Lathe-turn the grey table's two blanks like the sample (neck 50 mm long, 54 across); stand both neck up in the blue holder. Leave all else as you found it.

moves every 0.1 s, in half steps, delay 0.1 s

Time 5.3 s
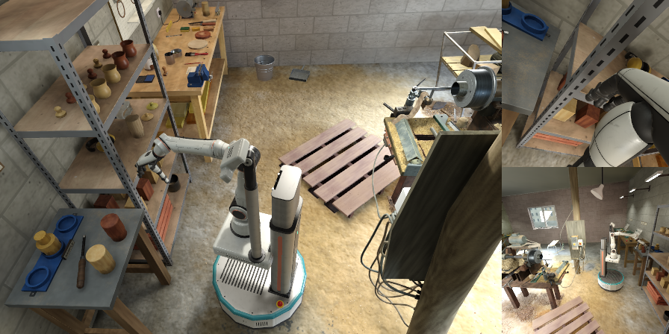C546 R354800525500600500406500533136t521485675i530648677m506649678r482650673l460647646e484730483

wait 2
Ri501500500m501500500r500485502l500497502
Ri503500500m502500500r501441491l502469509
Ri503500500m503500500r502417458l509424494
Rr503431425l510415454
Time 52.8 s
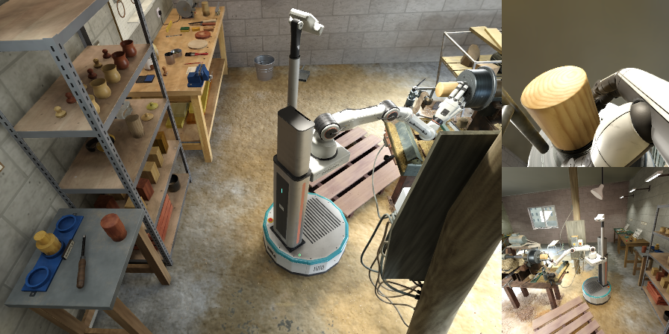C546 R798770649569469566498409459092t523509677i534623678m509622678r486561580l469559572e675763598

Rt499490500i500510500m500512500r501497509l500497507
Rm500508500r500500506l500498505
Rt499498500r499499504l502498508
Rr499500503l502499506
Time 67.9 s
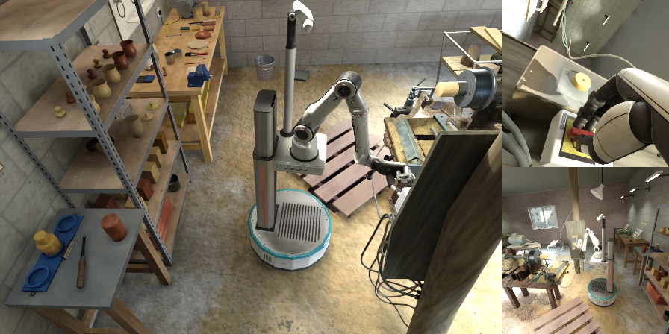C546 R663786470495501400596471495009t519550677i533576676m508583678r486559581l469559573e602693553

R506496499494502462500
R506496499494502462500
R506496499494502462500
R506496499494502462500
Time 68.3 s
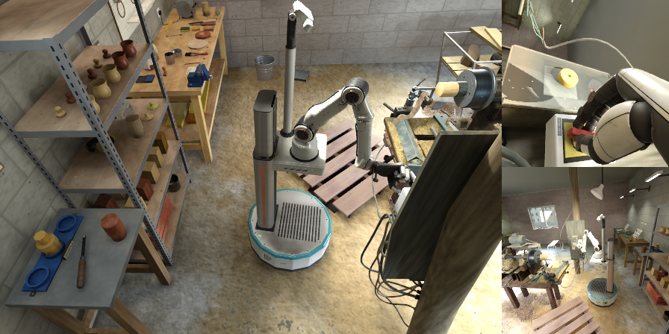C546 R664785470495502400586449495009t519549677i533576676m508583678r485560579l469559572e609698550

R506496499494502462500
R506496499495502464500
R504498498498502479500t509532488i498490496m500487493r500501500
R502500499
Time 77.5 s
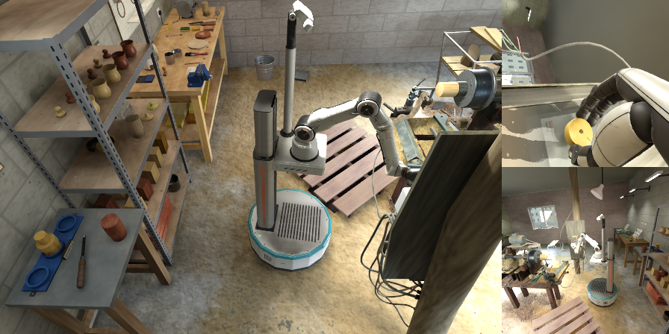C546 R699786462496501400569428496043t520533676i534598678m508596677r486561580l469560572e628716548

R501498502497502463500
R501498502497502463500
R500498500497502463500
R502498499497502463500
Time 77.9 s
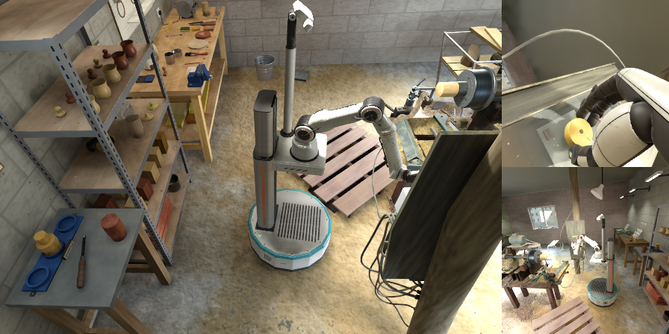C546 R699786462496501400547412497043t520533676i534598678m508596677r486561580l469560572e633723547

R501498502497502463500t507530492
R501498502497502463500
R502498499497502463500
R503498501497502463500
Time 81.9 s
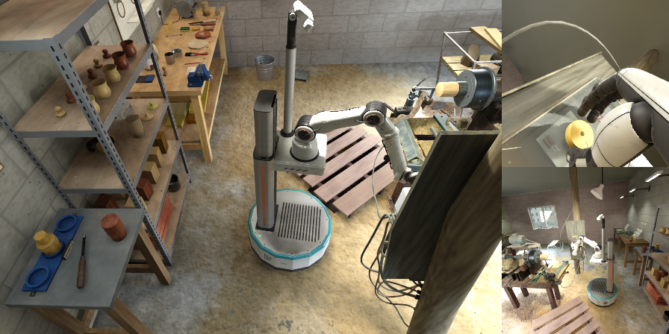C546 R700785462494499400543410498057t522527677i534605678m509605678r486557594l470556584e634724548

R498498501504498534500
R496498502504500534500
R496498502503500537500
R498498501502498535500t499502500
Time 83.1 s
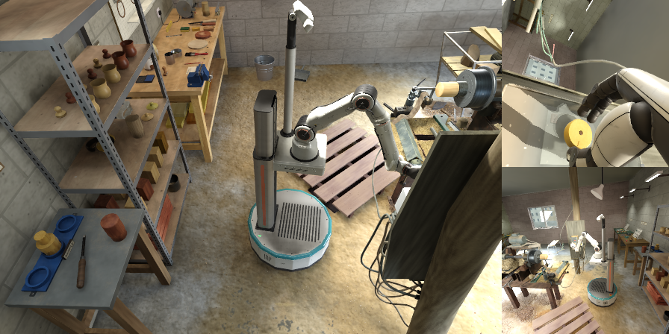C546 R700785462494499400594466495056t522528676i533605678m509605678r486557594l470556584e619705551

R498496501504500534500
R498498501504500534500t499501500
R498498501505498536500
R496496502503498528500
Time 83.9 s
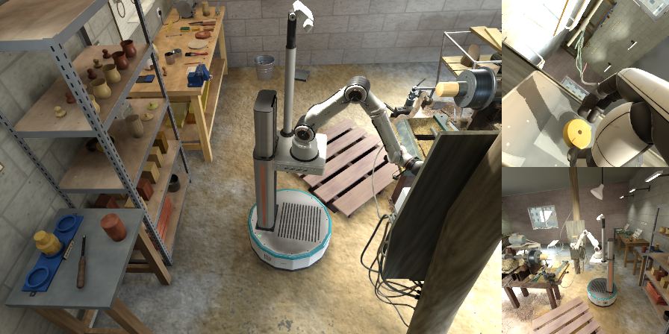C546 R700785462495499400600505495055t520528676i533605678m509605678r486557594l470556584e611698555

hold
Rt501499501i500499500
R496498500502500499500t500499500i500495500m500495500
hold
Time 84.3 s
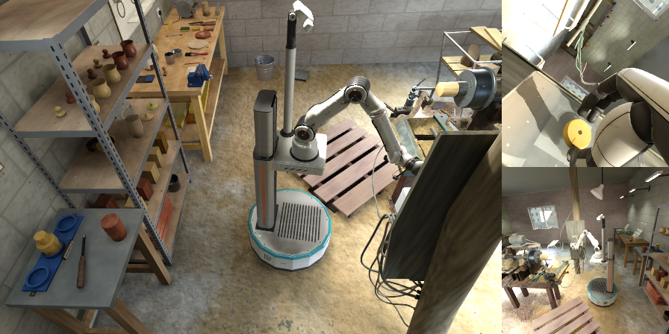C546 R700785462495500400600505495056t521527677i533605678m509605678r486557594l470556584e611697555

R496498500i500495500m500495500
Ri500495500m500495500
Ri500495500m500495500
Ri500499500m500495500
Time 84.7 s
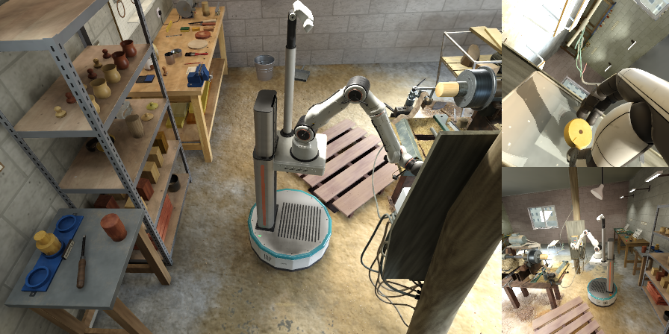C546 R699785462495500400600505495050t521527676i534599678m509598678r486557594l470556584e611697555

R496498500500502487500t500504500i500498499m500499499
R496498500499500471500t501513499i499494499m500495498r500500497l501500498
R496498500498500465500t502522496i499488497m499490496r500500496l501501496
R497498499497500463500t503527493i498485496m499487495r500500496
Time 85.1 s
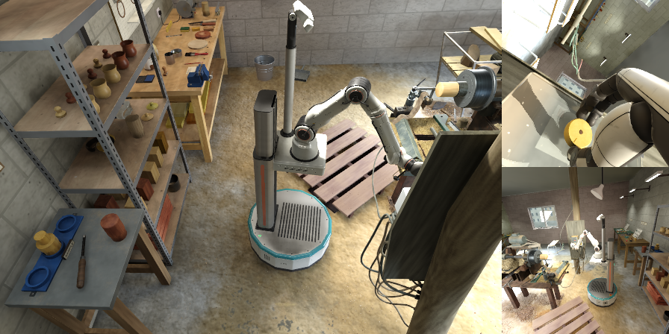C546 R699785462495501400600494495046t521530676i534598678m509597678r486557593l470556584e612699554

R498498501497502463500t503525494r500500496l501501496
R498498501495502464500t503528493i498483496m500485495r500500496l501501497
R498498501496502466500r500501496l500501497
R498498501496500466500r500501496l500501497
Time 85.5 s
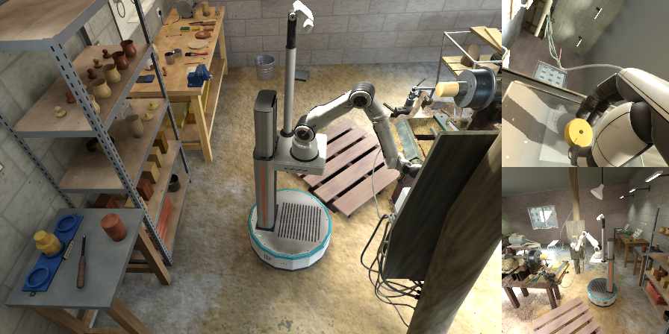C546 R699785462495501400594467495043t521532676i534597678m509596677r486557587l470557579e618704551

R498500501495502464500i497484496r500501496l500501497
R497500499497502463500
R497500499498502465500t504528493r499501497l500501497
R498498501496502466500
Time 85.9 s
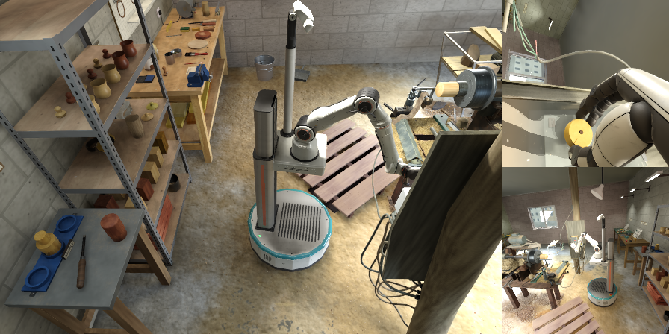C546 R699785462495501400580440495043t520531676i534596678m509596678r486558583l470558575e625712549

R498500501496502466500t505528493r499502498
R498500501496502466500
R499500498497502463500
R500500500497502463500r500501499l500500499
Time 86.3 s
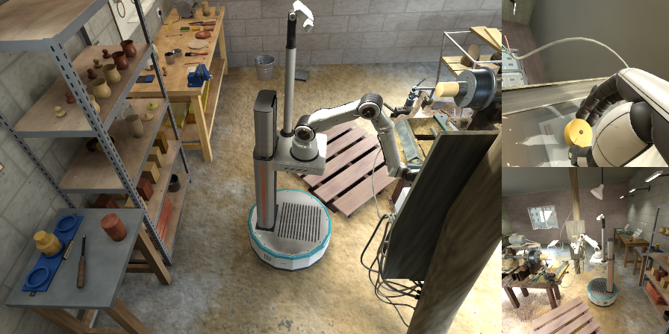C546 R699785462495501400562421497043t520531676i534596678m509596678r486560580l469559573e630719548

R500500500498502465500
R500500500498502465500
R498498501497502463500
R500500500497502463500
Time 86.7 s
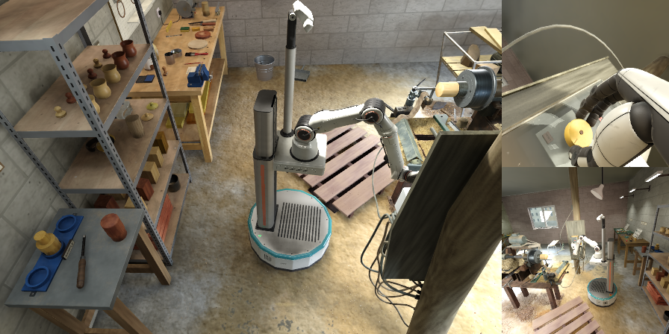C546 R699785462495501400538408498043t520531676i534596678m509596678r486561580l469559572e635726548

R500500500498502465500
R500498500498502465500
R500498500497502463500t507529493
R498498501498502465500
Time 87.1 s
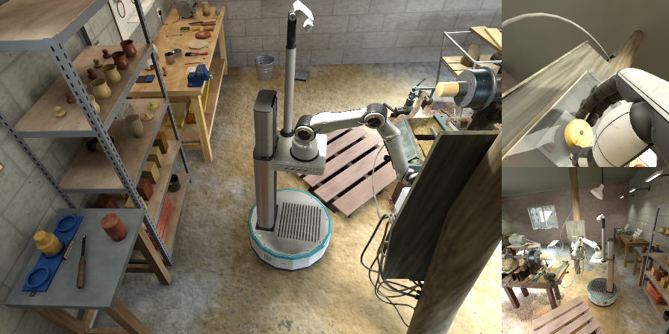C546 R699785462495500400516401499043t517531676i534595678m510596678r486561580l469559572e638731548

R496498500500502478500t514529493
hold
Rt519528493i497487496m498483494
hold
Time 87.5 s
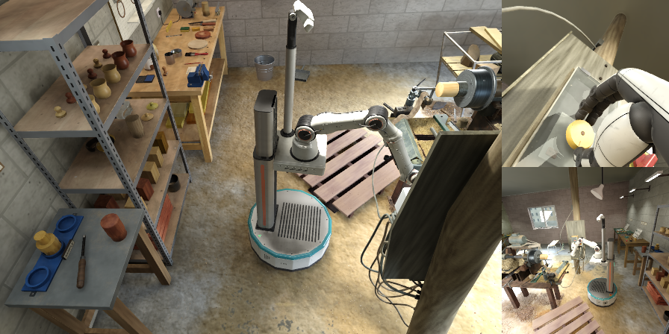C546 R699785462495500400502400500042t512532675i535594678m510597678r486561580l469559572e639734548

Rt521529493
hold
R498498501500500500500
Rt522529493
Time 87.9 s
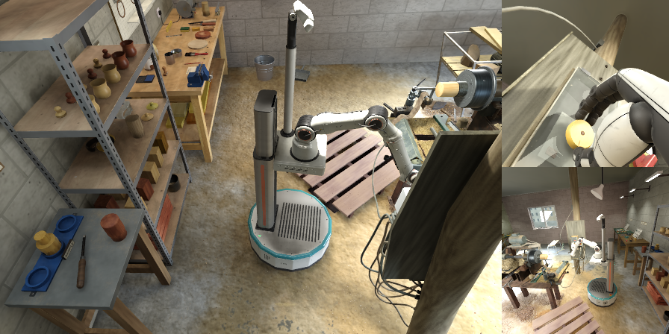C546 R699785462495500400503400500042t513532675i535594678m510597678r486561580l469559572e639734548

hold
Rt522530493i496486496
Rt514521496i497490497m498488496
Rt504506499i499497499m499496499
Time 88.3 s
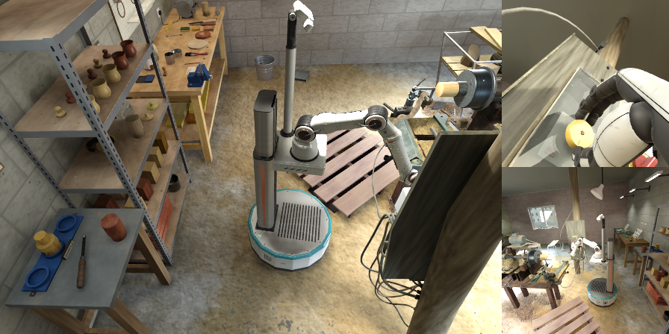C546 R699785462495500400505400500042t514532676i535594678m510597678r486561580l469559572e639734548

Rt500499500i500501500m500501500
Rt500499500i500501500m501501500
Rt501499500i500502500m501502500
Rt501498500i500502500m500502500
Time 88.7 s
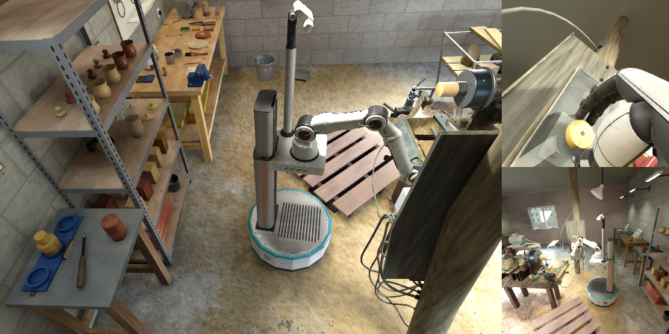C546 R699785462495500400503400500047t513529676i535596678m510599678r486561580l469559572e639734548

Rt502495500i500509500m500507500r500499502l500499502
Rt505493501i500512500m499509500l501498505
Rt505496501i499509500r500497509
Rt505500501r500498506l501498507
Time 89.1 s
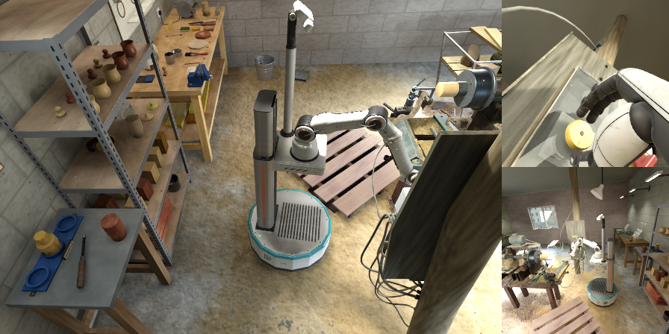C546 R699785462495500400502400500062t517524676i535607678m509607678r486560582l469557575e639734548

hold
Rr500500503l500500504
Rl501500502
Rr500500503l501500502
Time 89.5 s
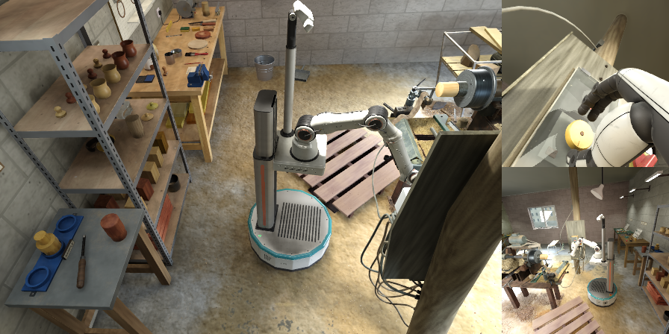C546 R699785462495500400502400500062t521525677i534608678m509609678r486558589l469556581e639734548

R497498504r500500503l501500502
R497498520501500502500r500500503l500500502
R498498539501500511500
R499498559501502520500r500500502
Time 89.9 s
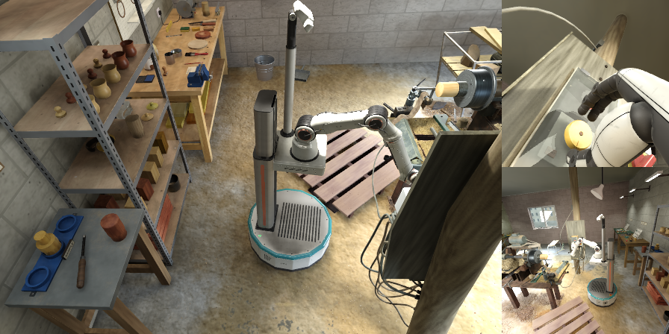C546 R699785464495501400503400499062t521525677i534608678m509609678r486558592l470556584e639734549

R499500568501502524500
R500500563500500522500
R499500546500500518500
R498498523501502511500
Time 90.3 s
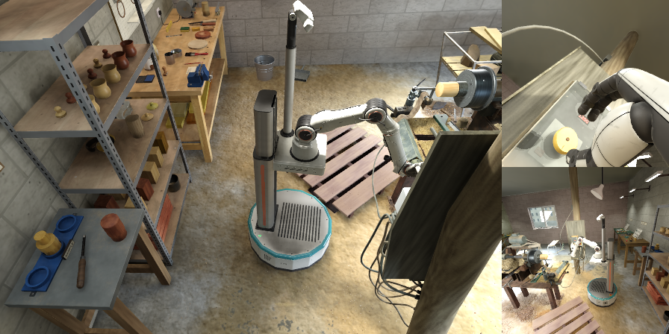C546 R700786477495500400519402499062t521525677i534608678m509609678r486557594l469556584e639728556

hold
hold
hold
hold
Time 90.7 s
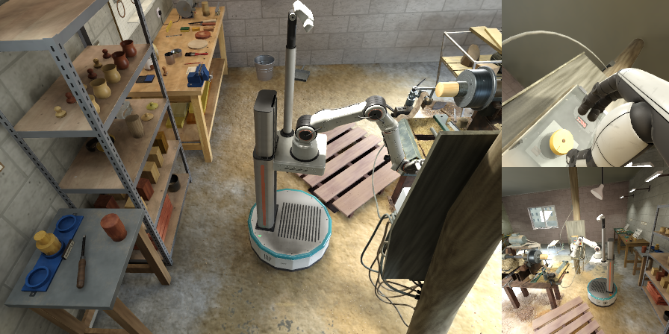C546 R700786480494500400524403498062t521525677i534608678m509609678r486557594l469556584e639727558

hold
Rt501496500i500505501m500501500r500499501
Rt500485502i499516503m499511501r500495513l501498505
Rt500473501i497531501m498524502r498513553l502498532
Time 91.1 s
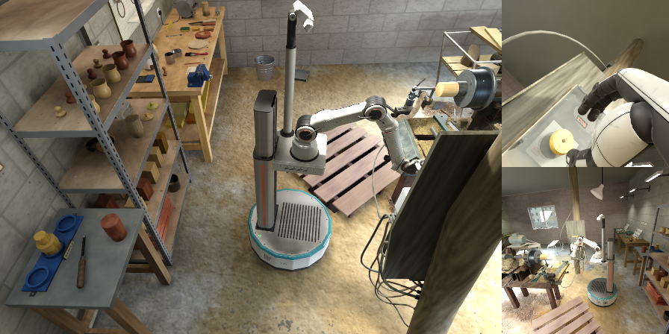C546 R700786480494500400524403498067t521523677i534612679m509610678r486557595l469556585e639727558

Rt501471499i496531498m497526502r496560575l497528563
Rt501477497i497518497m498525499r497582558l488577558
Rt500485497i499509497m499518497r499569522l488582528
Rr500531502l493558496
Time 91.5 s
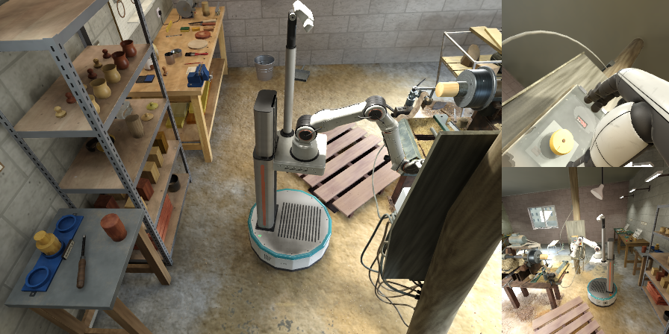C546 R700785480494500400524403498133t522489676i530645678m506642680r482623674l462607656e639727558

Rr500517498l500523492
Rr500511498l501510495
Rl501503498
R498498501500498500500t500502500i500493501m499497500r500498500l501500500
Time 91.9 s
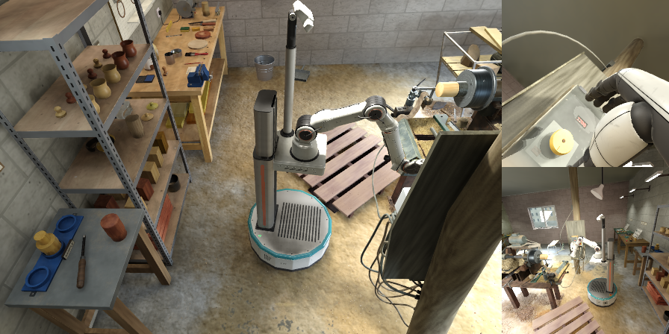C546 R700785480494500400524403498136t521484675i530648677m506649678r483647673l460645647e639727558

R497498513502492499500t500507501i500487501m499491500r500491500l501496502
R495498525506484499500t500512501i500485501m500487500r500487500l500493504
R495498538513476498500t500515501i500487500m500487500r500488500
R493498544515472499500t500513500i500487500m500487500r500488500l500495503
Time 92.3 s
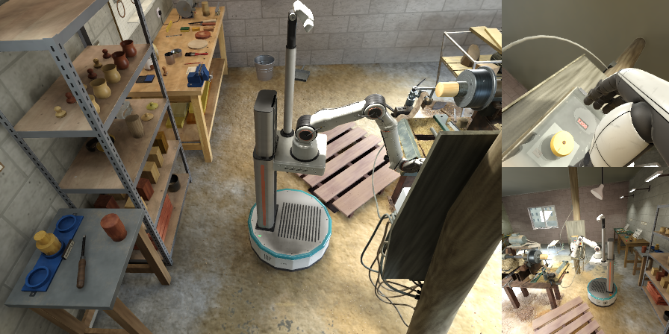C546 R700786484503504400524403497120t521494676i530633678m506638678r483638672l460641649e636722561

R493498548517470498500t500513500i500487500m500487500r500488500l501492503
R494498550519470497500t500513500i500487500m500488500r500488500l501491504
R494498550519470497500t500513500i500487500m500488500r500488500
R494498550521472498500t500511500i500488500m500488500r500488500l500492502
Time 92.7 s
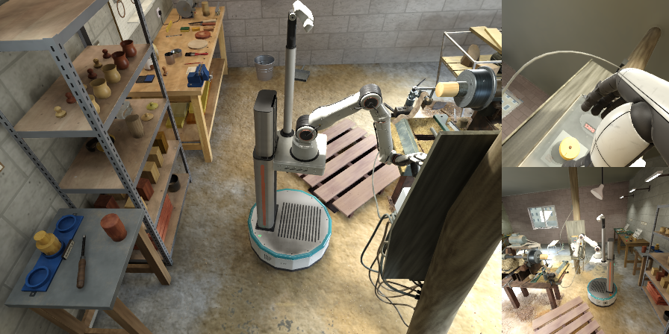C546 R700786495526517405524403490086t521512677i530616678m506622678r483622673l461631653e629711566

R492498547521472498500t500510500i500488500m500488500r500488500l500488501
R495498547521472498500t500510500i500489500m500488500r500488500l500486501
R495498547521472498500t500509500i500495500m500488500r500488500l500488500
R496498549523472497500t500509500i500497500m500495500r500495500l500489500
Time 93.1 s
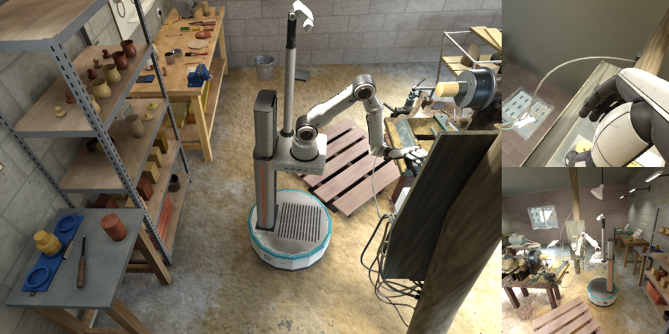C546 R701787505543529415525405481060t521523677i530602678m506608678r483608673l461618655e622703569

R495498552524472499500t500507500m500495500r500496500l500489500
R495498552523474502500t500503500i500496500m500499500
R495498552523474502500t500499500i500499500l500499500
R498498553525472501500t500502500i500499500m500499500l500499500
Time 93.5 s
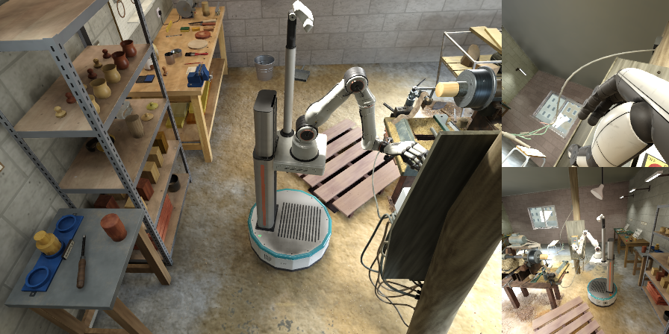C546 R701788519561544434531410469046t521532677i530598678m506600678r483601673l461604655e608693572

R498498553523474502500t501512498i500495499m500497499
R497498555524474503500t500501500i500501500m500500501
R499498556523472506500t500498500m500500501
R502496557523472506500t499495501
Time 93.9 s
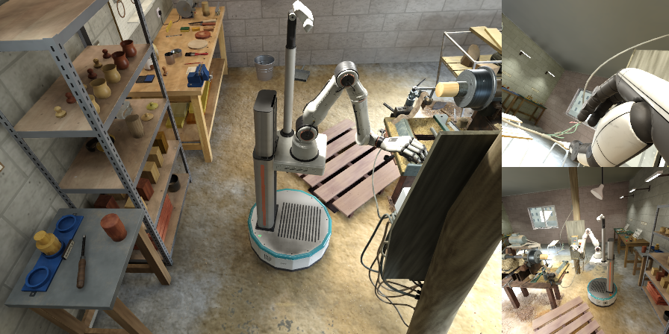C546 R702789532571555456539417460040t522537676i530597678m506599678r483600673l461603655e596686573

R509488558522472504500
R517478561520472503500
R517480563517472507500
R512488563514470511500
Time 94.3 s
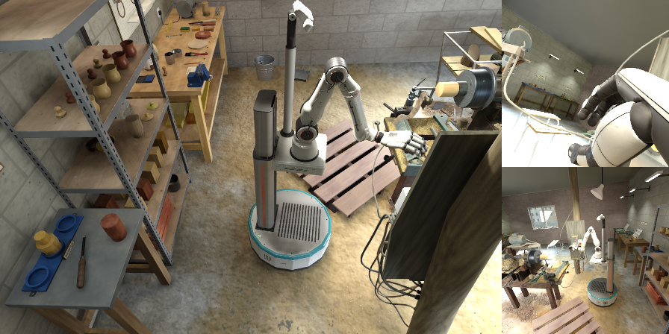C546 R705787545576562478549424457044t521533677i530599678m506599678r483600673l461603655e588683574

R503498563512472514500
R497504564511472517500
R491514567510472520500
R489522566506474521500
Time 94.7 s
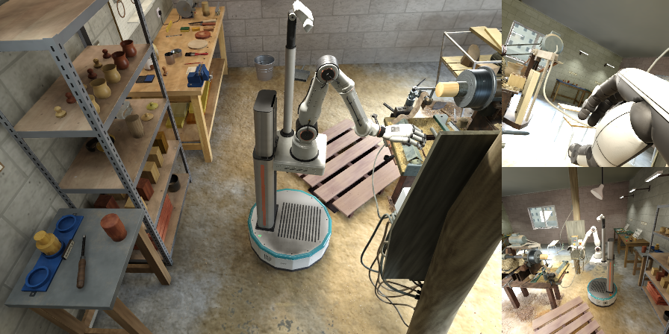C546 R706788563570572502568436464044t521534677i530599678m506599678r483600673l461603655e576681575

R494516568502474521500
R501504569498472519500
R506498569495472521500
R508498565494474519500
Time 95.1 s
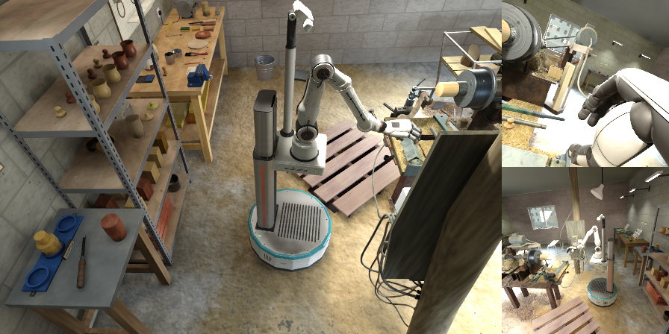C546 R704792577557581514581446477044t521534677i530599678m506599678r483600673l461603655e573680576

R508496559492478515500
R505498545493482513500
R502496526496490506500
R502496508
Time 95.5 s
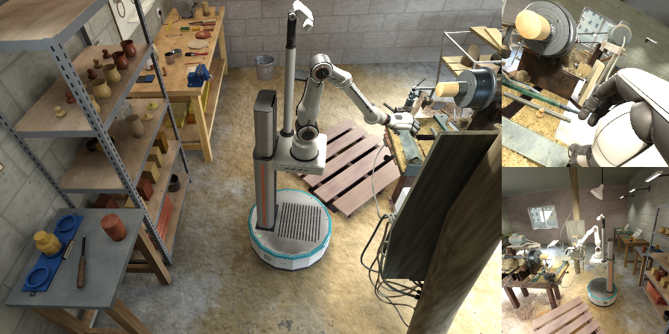C546 R705792591543589517590457495044t521534677i530599678m506599678r483600673l461603655e571680576

hold
hold
hold
hold
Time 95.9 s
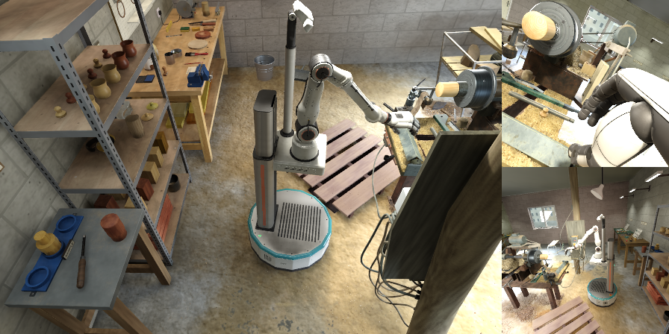C546 R705792591543589517590457495044t521534677i530599678m506599678r483600673l461603655e571680576

hold
R500498500
hold
hold
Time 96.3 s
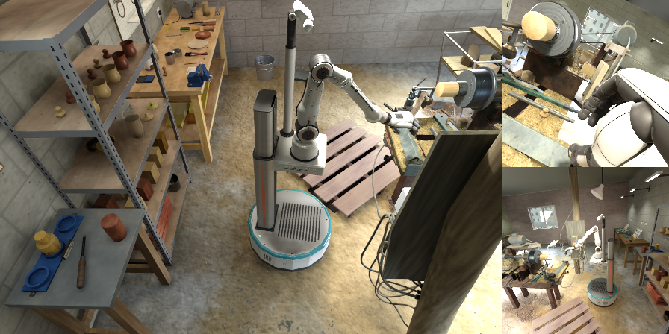C546 R705792592543589517590457495044t521534677i530599678m506599678r483600673l461603655e572680577

R499498498500498500500
hold
R499498498500500500500
B499499499
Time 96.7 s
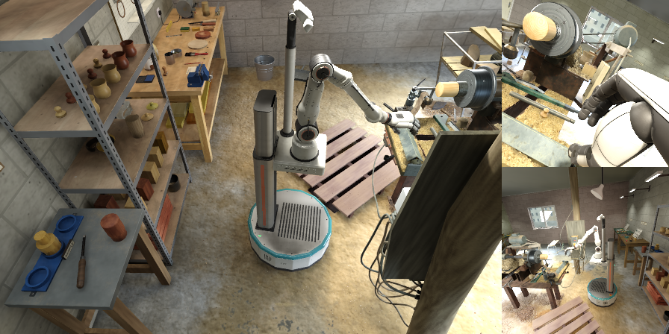C546 R705792591543589517590457496044t521534677i530599678m506599678r483600673l461603655e572680576

B495496495
R497498499 B488490488
B481484481
B473478474
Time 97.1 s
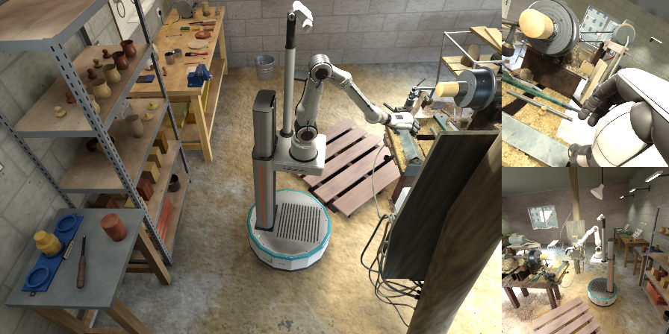C546 R702792586543589516590458493044t521534677i530599678m506599678r483600673l461603655e566680573

B466473467
B460468461
B456465457
B452463453
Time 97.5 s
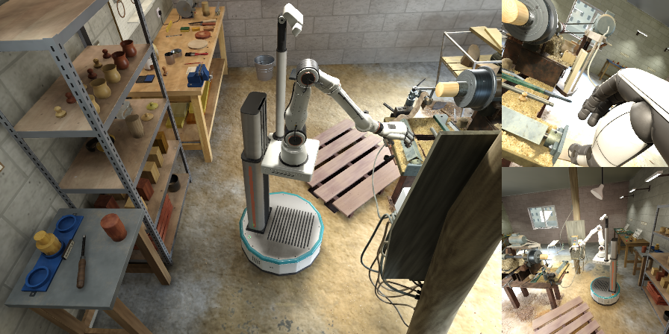C546 R683792560544589511589458484044t521534677i530599678m506599678r483600673l461603655e545680561

B450461450
B447459448
B446458447
B447459448
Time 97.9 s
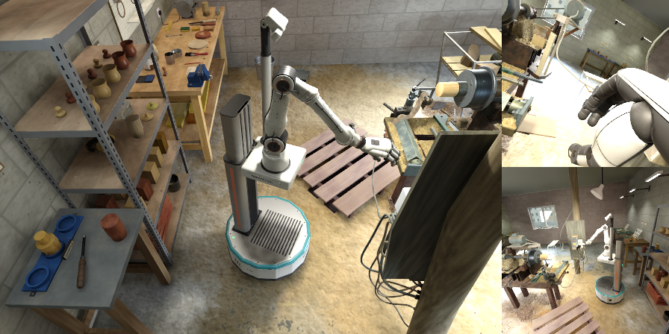C546 R653792528546589505585458470044t521534677i530599678m506599678r483600673l461603655e516680550

B450461450
B451462452
B456465457
B460468460
